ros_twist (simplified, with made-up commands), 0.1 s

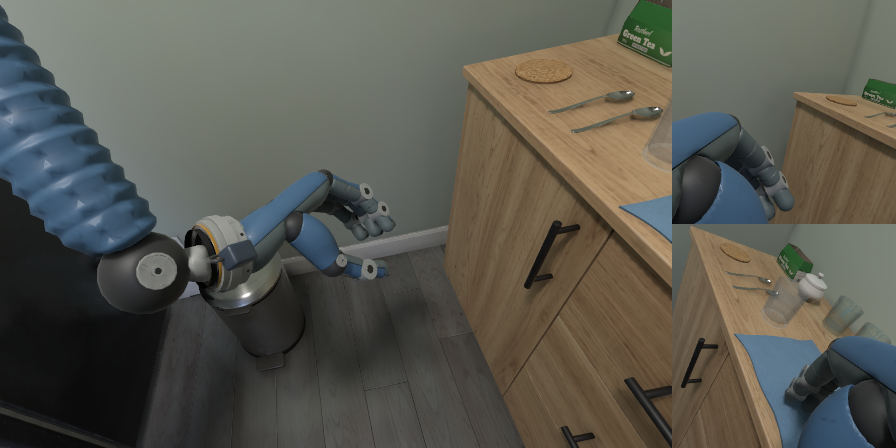R 682 -300 835, 0 0 -100, 100 0 0, 154, tips 26 -17 196, 37 167 199, 7 168 200, -22 168 194. L 692 106 734, 43 -56 -71, -87 -47 -16, 51, tips 27 -36 197, 37 -112 199, 7 -115 199, -22 -116 194. Camera 418 -94 1144, 49 49 -72, 59 -79 -14

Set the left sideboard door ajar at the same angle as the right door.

right_twist: {linear: {x: 0.000, y: 0.000, z: 0.000}, angular: {x: 0.00, y: 0.00, z: 0.00}}
right_gripper: {position: 0.154}
right_thumb: {thumb_x: 0.000, thumb_y: 0.000, thumb_z: 0.000}
right_index: {index_x: 0.000, index_y: 0.000, index_z: 0.000}
right_middle: {middle_x: 0.000, middle_y: 0.000, middle_z: 0.000}
right_ring: {ring_x: 0.000, ring_y: 0.000, ring_z: 0.000}
left_twist: {linear: {x: 0.083, y: -0.187, z: -0.046}, angular: {x: -0.54, y: -0.25, z: 0.29}}
left_gripper: {position: 0.055}
left_thumb: {thumb_x: 0.000, thumb_y: 0.000, thumb_z: 0.000}
left_index: {index_x: 0.000, index_y: 0.000, index_z: 0.000}
left_middle: {middle_x: 0.000, middle_y: 0.000, middle_z: 0.000}
left_ring: {ring_x: 0.000, ring_y: 0.000, ring_z: 0.000}
